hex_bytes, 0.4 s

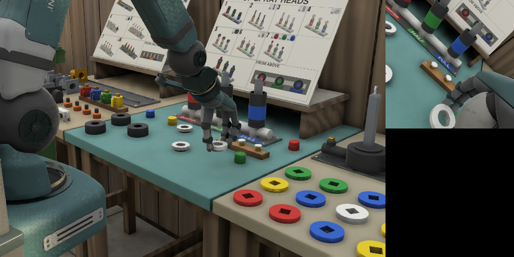R 61 358 979, 0 100 0, 72 0 69, 35, tips 15 22 124, 24 72 125, 6 72 125. Base. Camera 413, 0 32 95, 100 -1 0

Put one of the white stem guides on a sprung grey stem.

8E6B4B4FB7E97F4792C807FE80D7FA800800800800800800800800800
